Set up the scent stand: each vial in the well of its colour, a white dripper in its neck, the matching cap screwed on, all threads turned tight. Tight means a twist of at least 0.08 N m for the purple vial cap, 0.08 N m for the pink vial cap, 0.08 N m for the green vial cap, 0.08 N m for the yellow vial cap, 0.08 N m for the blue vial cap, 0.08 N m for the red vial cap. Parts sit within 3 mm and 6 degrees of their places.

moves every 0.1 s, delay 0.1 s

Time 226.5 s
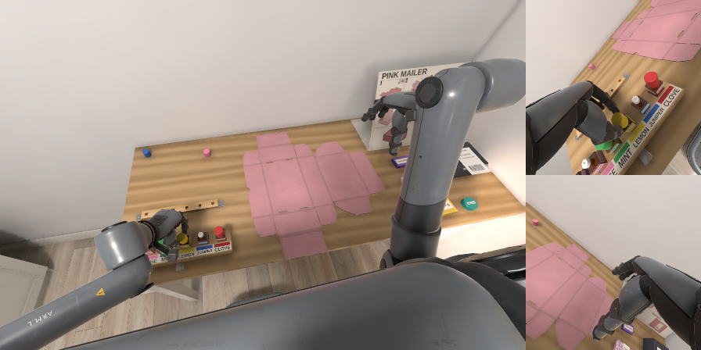C556 R571594349501600500478500597096t517487622i529606623m506607625r482607621e571615271 L440653302498599489478489403009t516471623i525436625m506455564r487458557e379578218

L500500501500548499500
L500500501500546499500
L501500501500545500500
L501500501500544500500
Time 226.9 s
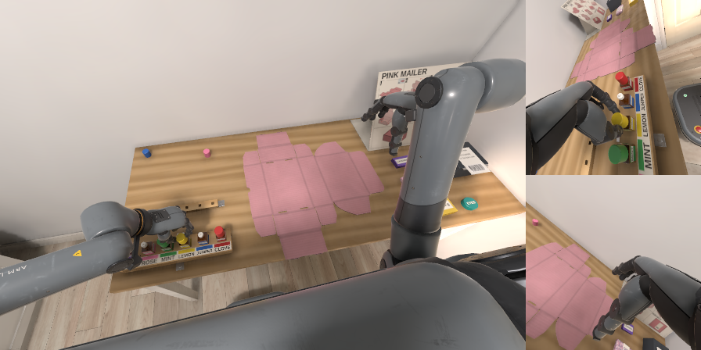C556 R571594349501600500478500597096t517487622i529606623m506607625r482607621e572615271 L440653303492600494420490441009t516471623i525436625m506455564r487458557e373562230

L501500500499544500500
L502499499499547500500
L502499499499550500500
L502500499499553499500
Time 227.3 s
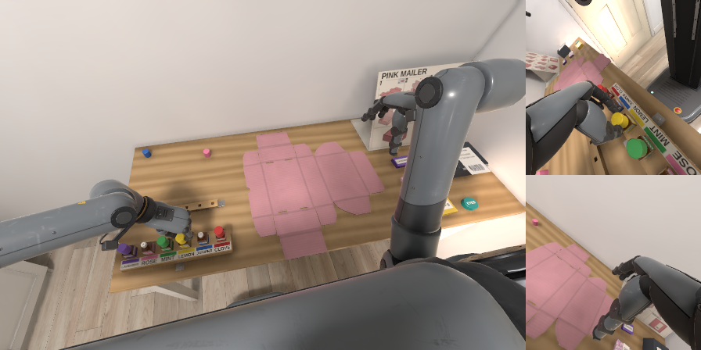C556 R571594349501600500478500597096t517487622i529606623m506607625r482607621e571615271 L441653303490600501401490503009t516471623i525436625m506455564r487458557e373557245

L503500499499556500500
L502500498500556500500
L501500497500556500500e517507534
L501499497500556501500
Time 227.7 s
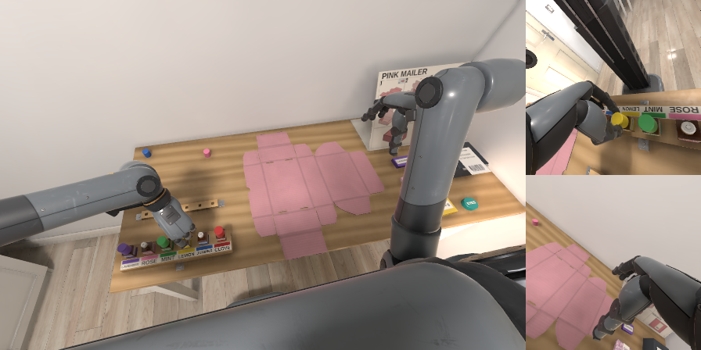C556 R571594349501600500478500597096t517487622i529606623m506607625r482607621e571615271 L442653302495600508434491575009t516471623i525436625m506455564r487458557e379562258

L500499498500557501500
L499500498500556501500
L499500498500557501500e515500522
L499500498500557501500
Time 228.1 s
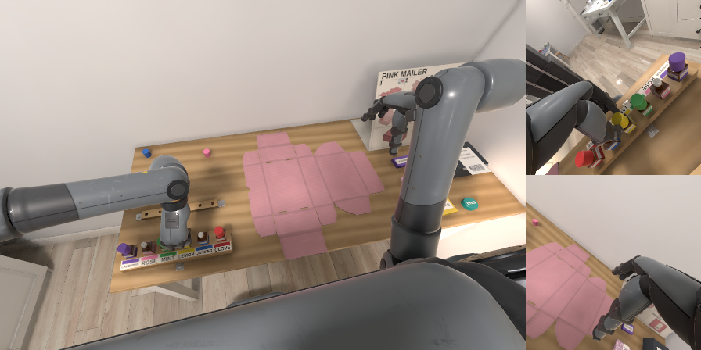C556 R571594349501600500478500597096t517487622i529606623m506607625r482607621e571615271 L442653301503600509511490599009t516471623i525436625m506455564r487458557e385564269

L499499499500554501500
L499499499501546501500t505482495r500499499
L499499499501536500500t504487496i499514495
L499500500500519500500t501496499i500504499r500500501
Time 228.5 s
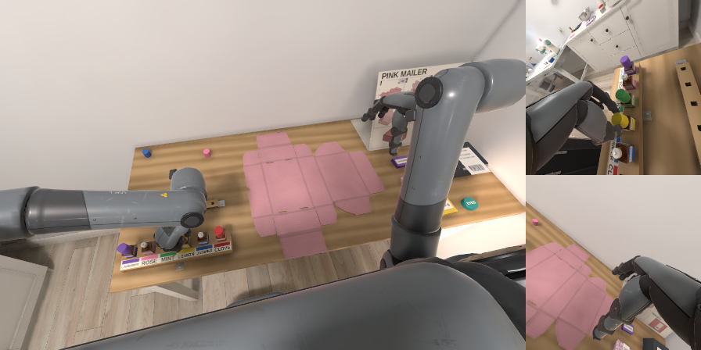C556 R571594349501600500478500597096t517487622i529606623m506607625r482607621e571615271 L441653300508599506575490566009t516471623i525436625m506455564r486458557e389563275

L500499500500503500500t499500500i500499500r500501501
L501496501500485500500t499501500i500499500
L501493501500470500500t499502500i500498500
L501492501500457500500t500502500i500498500e495499494
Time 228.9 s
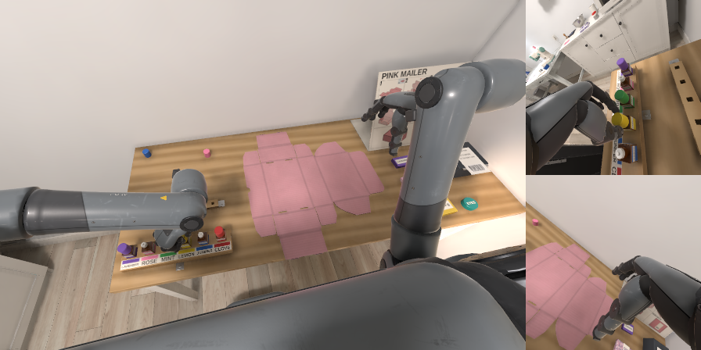C556 R571594349501600500478500597096t517487622i529606623m506607625r482607621e571615271 L441652300508599506572490569012t516473624i525434625m506455564r487458557e389562275

L502494501500449500500t500504500i500496500m500501502r500500502e493499491
L502496501499445500500t501504500m500500506r500501505e490500486
L501499502499445500500t501503500m500502507r500502506e488501482
L500500502499445500500m500501507r500501506
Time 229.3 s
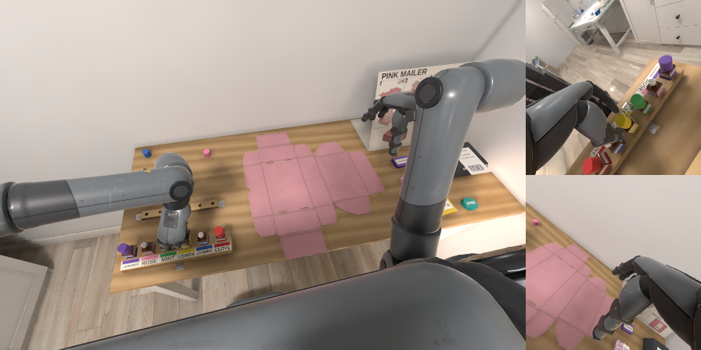C556 R571595349501600500478500597096t517487622i529606623m506607625r482607621e571615270 L442650301501600509505491599018t516477624i526430625m506456567r487459561e386562271

L500500502500446500500m500500505r500500504
L499500502500446500500m500499504r500500503e483492472
L499500502500446499500
L498500502500446499500
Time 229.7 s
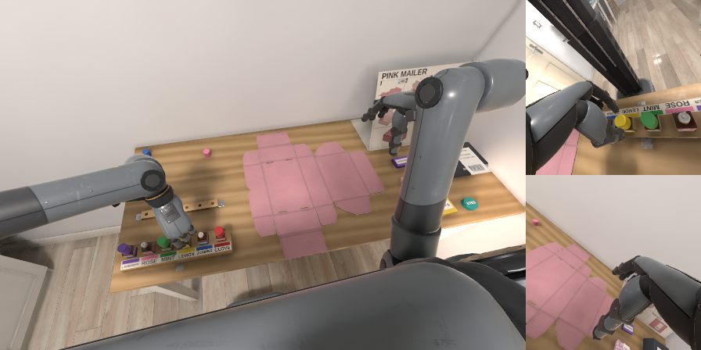C556 R571594349501600500478500597096t517487622i529606623m506607625r482607621e571615271 L442649302493600506431491572018t517478623i526430625m506456574r487460566e380561261

L498500501500445500500
L498500501500445500500
L498501500501446500500
L498501500501450500500
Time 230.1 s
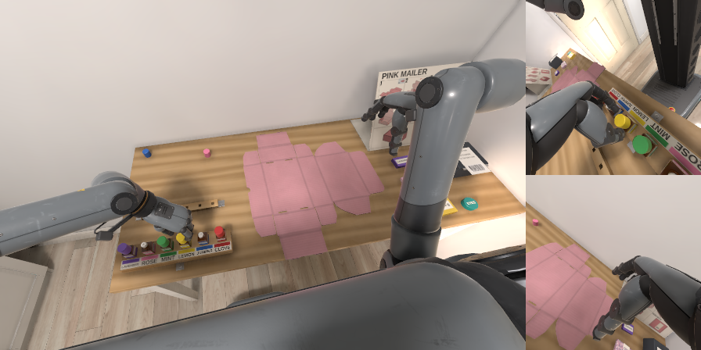C556 R571594349501600500478500597096t517487622i529606623m506607625r482607621e572615271 L440649303490600499400490499018t517478623i526430625m506456575r487460566e374557247

L499500499501454499500e496507462
L499499499501456499500
L498500498501456500500e503524461
L499500498501455501500
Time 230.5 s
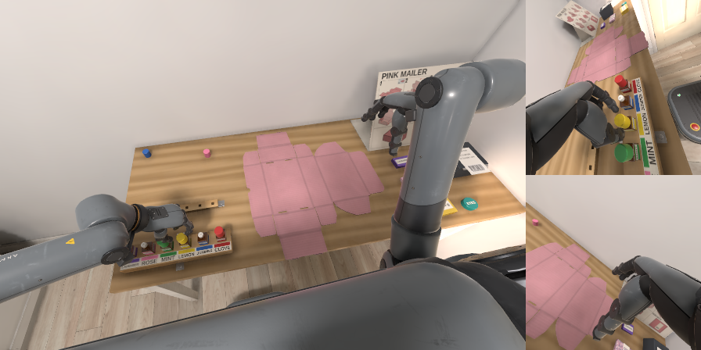C556 R571594350501600500478500597096t517487622i529606623m506607625r482607621e571615271 L440650303494599492424490435018t517478623i526430625m506456575r487460566e372558232

L499500498501451501500
L500500499501447501500
L499500498501445501500
L499501498501445501500e532554484
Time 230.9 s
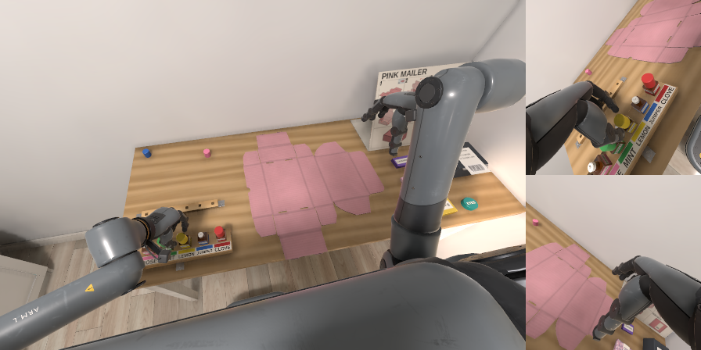C556 R571594350501600500478500597096t517487622i529606623m506607625r482607621e572615271 L439650302500599489488489401018t517478623i526430625m506456575r487460566e377574218

L500503498500445501500
L501506498500445501500
L501507498500445502500e550552507
L502506497499448502500t500496500i499505500e550544512
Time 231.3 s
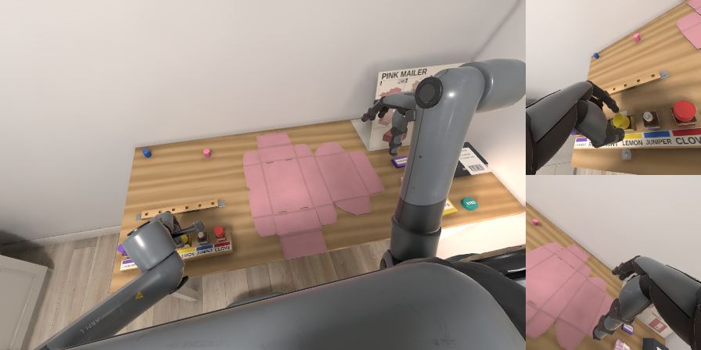C556 R571594350501600500478500597096t517487622i529606623m506607625r482607621e572615271 L439652301509599492564488424018t517478623i526430625m506456575r487460566e393597213

L503503498499456502500t500495500i499506500e546533513
L502501499500467501500i499506500
L501500499500483501500t500496500i499506500
Lt501499500i500504499
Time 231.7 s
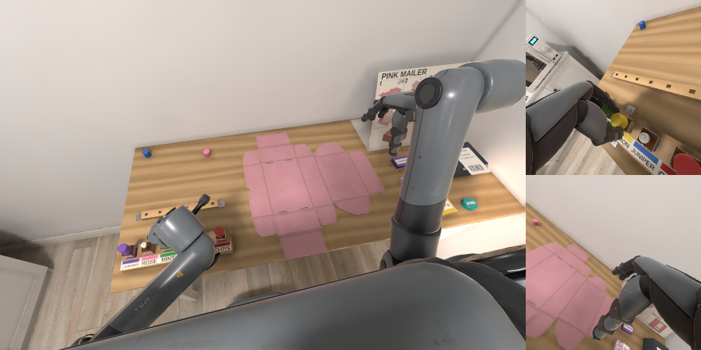C556 R571595349501600500478500597096t517487622i529606623m506607625r482607621e571615270 L440653301511599497595489472012t516474624i525434625m506456575r487460566e411612217

Lt501492498i499511497m500500498r500500499
Lt502484495i499517493m500500497r500500497
Lt502480494i498518493
Lt503483496i499516495m500500497r500500497
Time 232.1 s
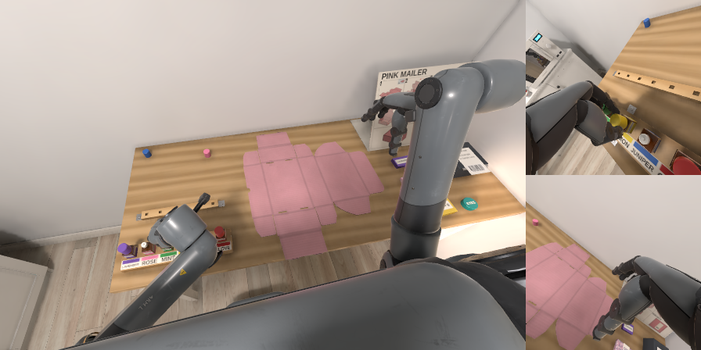C556 R571595349501600500478500597096t517487622i529606623m506607625r482607621e572615270 L440653301510599497596489473010t516473623i525437625m506456573r487460565e413612218

Lt503489498i499510497m500500497r500500497
L500499500500507500500t503491498i499508497m500500497
L500500501500520500500i499509497m500500497r500500497
L499500501500533500500m500500497r500500497e464479493
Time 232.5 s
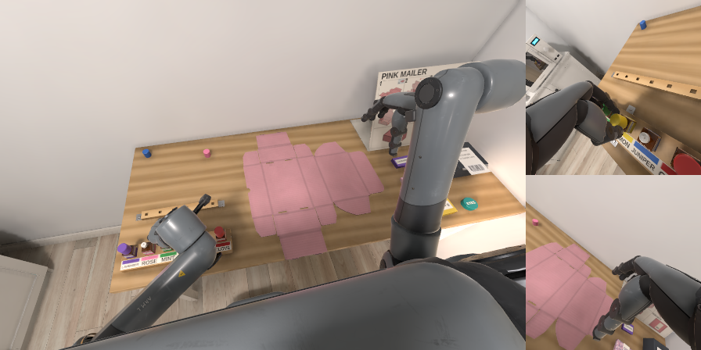C556 R571595349501600500478500597096t517487622i529606623m506607625r482607621e571615270 L440653301509599496593490465010t516473623i525436625m506456569r487460561e412612218

L499500501500544499500t502490498i499511497m500500497
L499499502499551499500t502488497i499513496m500500497r500499498
L499500502500553500500t502486496i499515495m500500497e454452495
L500500502500552499500t502484496i499516495r500499499
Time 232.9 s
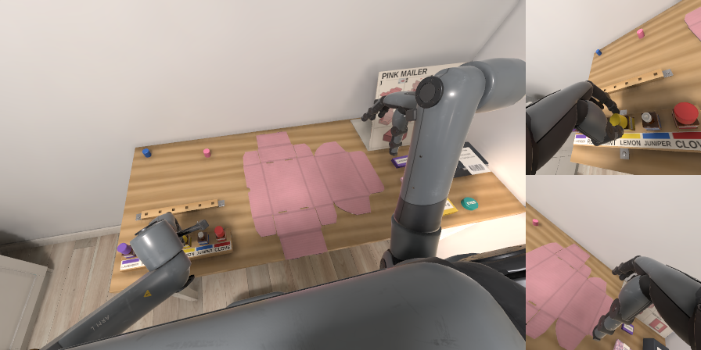C556 R571594350501600500478500597096t517487622i529606623m506607625r482607621e572615271 L440653301505599490552489415010t516473623i525436625m506456565r487459558e395599215

L501499501500552499500t502482495i498518494m500499498r500499499
L501499502500551499500t503481494i498520492r500499499
L500500502500549499500r500499499
L500500501500548499500r500499499
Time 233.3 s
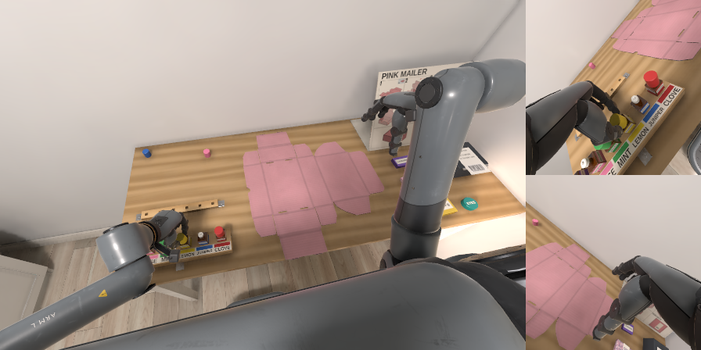C556 R571594349501600500478500597096t517487622i529606623m506607625r482607621e571615271 L440653302497599489480489403010t515472623i525437625m506455563r487458557e380579217

L500499501500547499500i498519493
L500499502500545499500
L501499502500544500500
L501499501499542500500
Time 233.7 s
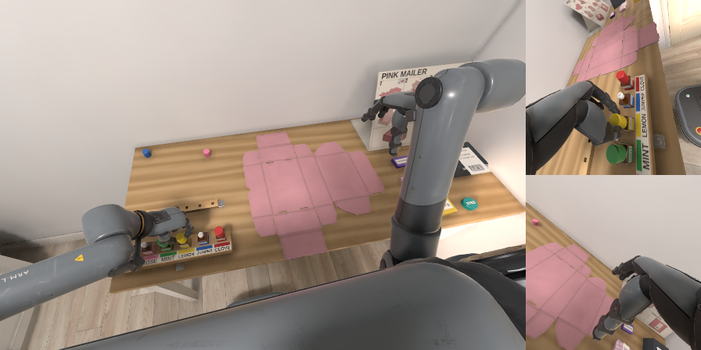C556 R571594349501600500478500597096t517487622i529606623m506607625r482607621e571615271 L440653303492600494422490438010t515472623i525437625m506455563r486457556e373563229

L501499500499542500500
L502499500499540500500
L502499500499535500500
L501499500499527500500
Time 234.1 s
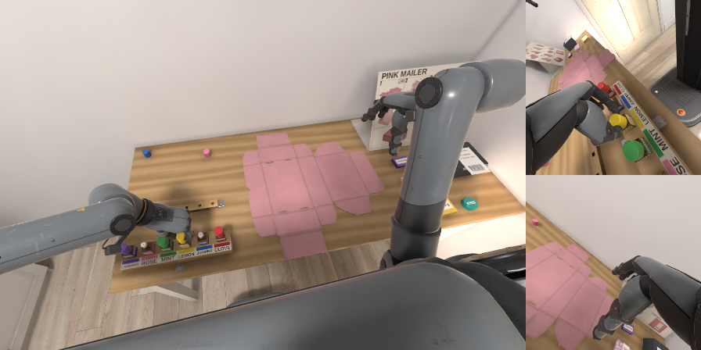C556 R571594349501600500478500597096t517487622i529606623m506607625r482607621e571615270 L441653302490600499401490491010t516472623i525437625m506455563r486457556e373557243

L500499500500514500500
L500499501500504500500
hold
hold
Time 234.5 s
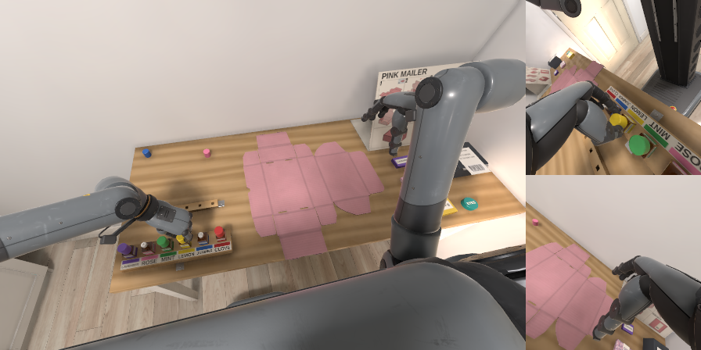C556 R571594349501600500478500597096t517487622i529606623m506607625r482607621e571615271 L441653303491600501401491509010t517472623i525437625m506455563r486457556e374558247

hold
L500499500500511500500
L501500500500522500500t504474491i498526488
L501500500500527500500t504473490i498528487
L501499500500527500500
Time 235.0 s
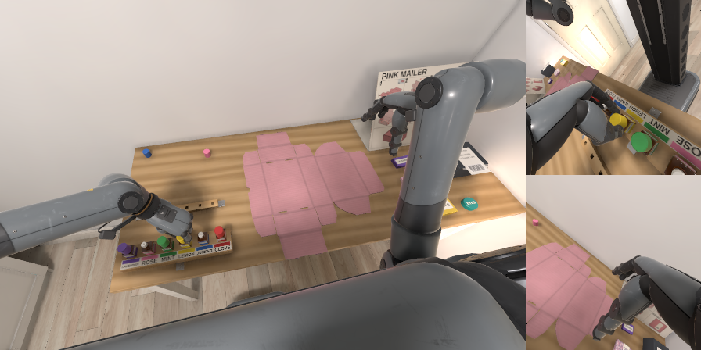C556 R571594350501600500478500597096t517487622i529606623m506607625r482607621e571615271 L441653303492600502403491524010t517472623i525437625m506455563r486457556e375560250

L500499499500525500500
L500499499500523501500
L500500499500522501500t501472490
L500500500500521501500e507501516
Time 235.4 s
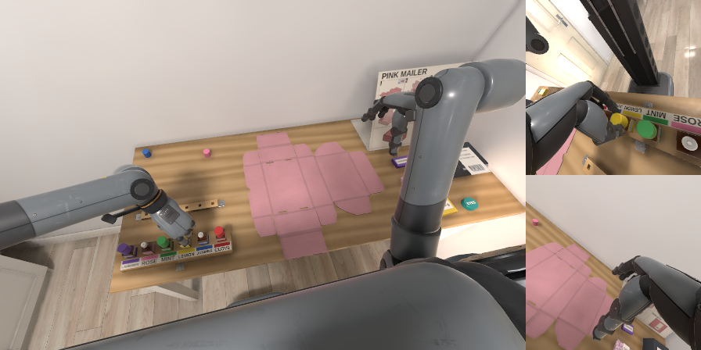C556 R571594349501600500478500597096t517487622i529606623m506607625r482607621e571615271 L441653302493600506418491557010t520472623i525437625m506455563r486457556e378562256

L500500500500496500500
hold
hold
hold
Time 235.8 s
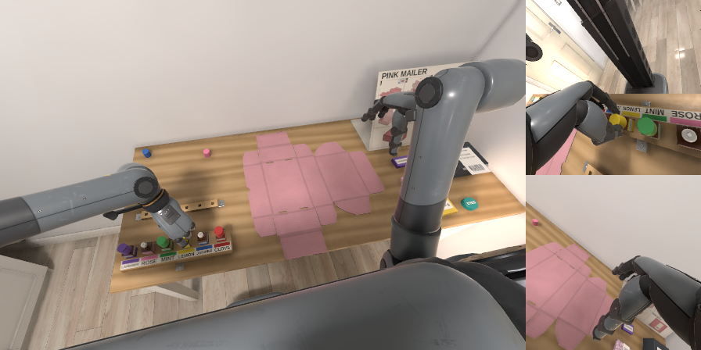C556 R571594349501600500478500597096t517487622i529606623m506607625r482607621e571615271 L441653302494600506421492561009t517471623i525437625m506455563r486457556e378562257

hold
L500500501500506500500
L500500501500512500500
L501500501500513500500
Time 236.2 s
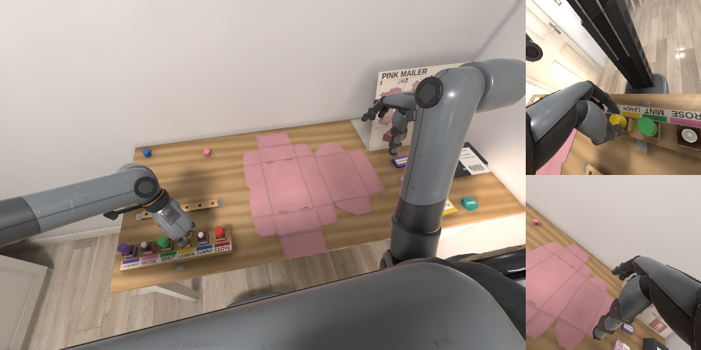C556 R571594350501600500478500597096t517487622i529606623m506607625r482607621e571615271 L441653302494600506423492563009t517471623i525437625m506455563r486457556e378562258

L501500501500511501500
L501500501501507501500
L501500501
hold
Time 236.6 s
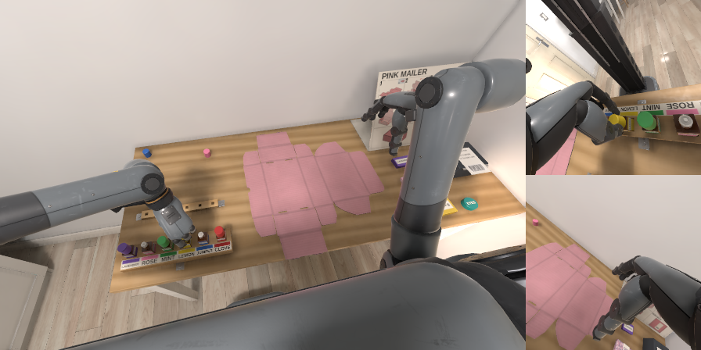C556 R571594350501600500478500597096t517487622i529606623m506607625r482607621e572615271 L441653302495600507433491574008t517471623i525438625m506455563r486457556e380563260

hold
L502500501500506500500
L502500501500511500500t502474490i498526488
L502500501500513500500
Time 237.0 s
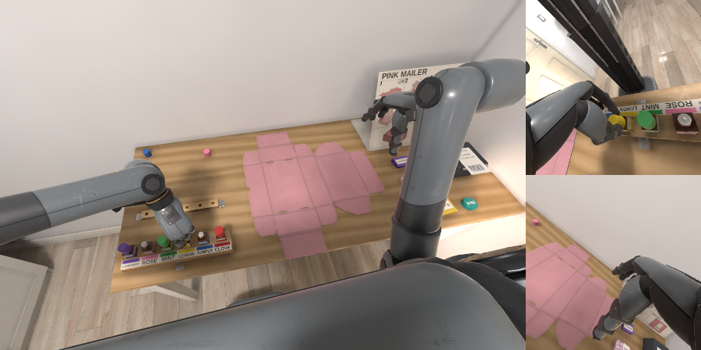C556 R571594350501600500478500597096t517487622i529606623m506607625r482607621e572615271 L441653302495600507436491576007t517470623i525439624m506455563r486457556e380563261

L502500500500512500500
hold
L504500501501503500500i498522490
hold
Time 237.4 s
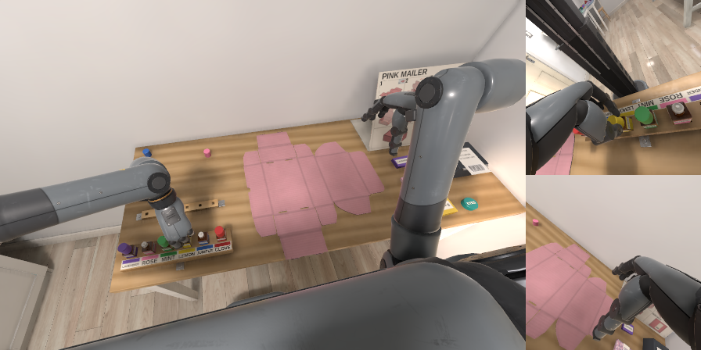C556 R571594350501600500478500597096t517487622i529606623m506607625r482607621e572615271 L441653302496600507447492585005t517470623i525441624m506455563r486457556e382563263

hold
L504500501500506500500
L504500501500511500500
L503500500500513500500
